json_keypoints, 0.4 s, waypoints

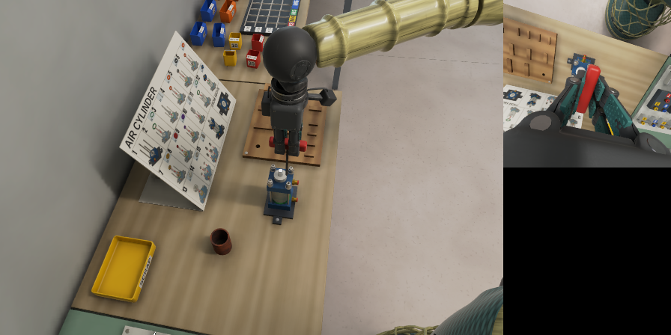R 623 -166 286, 0 0 -100, -31 95 0, 17. Base. Camera 403 276 921, 33 -46 -83, -86 -51 -7
{"arm": {"points": [623.0, -165.5, 406.1, 628.5, -183.3, 286.1, 617.1, -148.3, 286.1]}, "base": [0.0, 0.0, 0.000]}

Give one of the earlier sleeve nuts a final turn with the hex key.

{"arm": {"points": [616.5, -162.6, 395.8, 620.8, -172.0, 275.8, 611.2, -153.3, 275.8]}, "base": [0.9, 0.1, 0.001]}
